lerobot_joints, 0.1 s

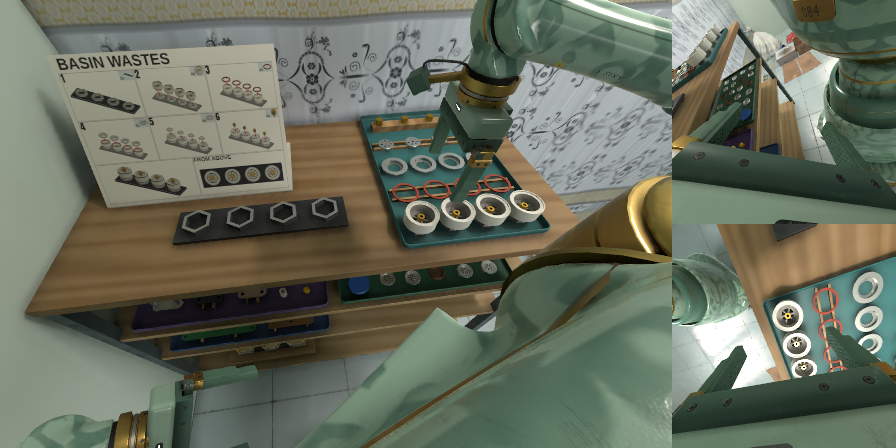R joints 107 102 -83 134 141 -120 20, 315 -416 173, 2 5 -100, 80 -60 -1, 110. L joints 6 20 -21 119 -137 112 -156, 272 37 -19, -35 -82 -45, -53 57 -63, 110. Torso joints 249. Base. Head -40 52. Camera 162 -48 476, 47 -39 -79, -64 -77 0
{"right_j1.pos": 107.0, "right_j2.pos": 101.9, "right_j3.pos": -82.6, "right_j4.pos": 133.8, "right_j5.pos": 140.6, "right_j6.pos": -120.2, "right_j7.pos": 20.3, "right_grip.pos": 100, "left_j1.pos": 5.9, "left_j2.pos": 19.8, "left_j3.pos": -21.4, "left_j4.pos": 118.6, "left_j5.pos": -137.3, "left_j6.pos": 112.0, "left_j7.pos": -155.6, "left_grip.pos": 100, "t1.pos": 249.2, "forward.pos": 0.0, "left.pos": 0.0, "turn_left.pos": 0.0, "pan.pos": -39.8, "tilt.pos": 52.0}

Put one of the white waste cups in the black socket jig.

{"right_j1.pos": 109.9, "right_j2.pos": 100.0, "right_j3.pos": -85.0, "right_j4.pos": 134.0, "right_j5.pos": 139.3, "right_j6.pos": -121.6, "right_j7.pos": 19.4, "right_grip.pos": 100, "left_j1.pos": 5.9, "left_j2.pos": 19.8, "left_j3.pos": -21.4, "left_j4.pos": 118.6, "left_j5.pos": -137.3, "left_j6.pos": 112.0, "left_j7.pos": -155.6, "left_grip.pos": 100, "t1.pos": 249.1, "forward.pos": 0.1, "left.pos": -0.1, "turn_left.pos": 0.0, "pan.pos": -39.8, "tilt.pos": 52.0}
